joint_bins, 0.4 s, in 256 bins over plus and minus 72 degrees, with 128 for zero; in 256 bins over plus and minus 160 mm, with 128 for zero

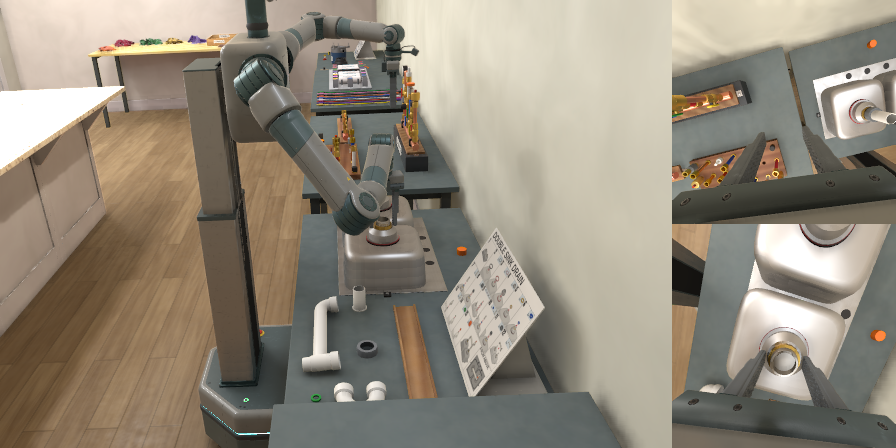R joints 37 29 -66 123 -133 107 159, 412 -102 181, 0 0 -100, 99 15 0, 66. L joints 117 75 -119 109 95 -85 -155, 505 500 427, 0 0 -100, -11 -99 0, 67. Torso joints 850. Base. Camera 278 -1848 984, -1 91 -42, 100 -1 -4

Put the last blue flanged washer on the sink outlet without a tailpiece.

136 129 132 132 139 134 133 126 128 128 128 128 128 128 128 133 127 128 128 128
